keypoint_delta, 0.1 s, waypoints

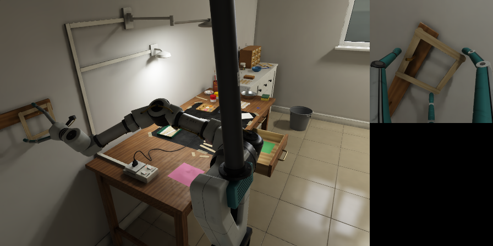R -703 490 1010, -83 -1 56, 0 100 1, 175, tips 0 -96 199, 85 49 198, -84 48 198. Base. Camera 1612, -2 45 89, 100 4 0

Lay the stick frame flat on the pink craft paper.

R500501500500509500500490500t500509501i491495501m508495501 B500499500
